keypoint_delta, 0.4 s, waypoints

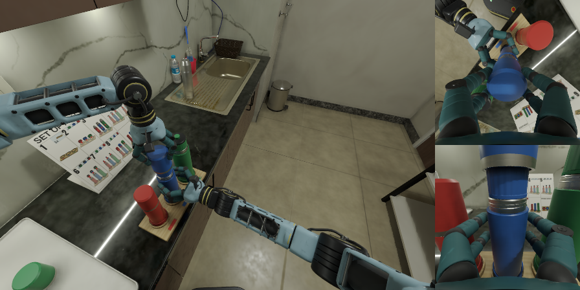R -173 546 332, -92 0 40, 40 0 92, 58, tips 19 -37 131, 19 38 131, -19 38 131, -19 -38 131. L -177 407 335, 0 100 0, -95 0 -33, 44, tips 19 29 130, 19 -31 131, -19 -31 131, -19 29 131. Base. Camera 1543, 0 74 68, 100 0 0

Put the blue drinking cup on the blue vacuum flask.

R500500500507500517493500484t500518497i500473494m500473494r500526494 L500536500515500503485500497t499486497i501523494m501523494r501477493 B500500500
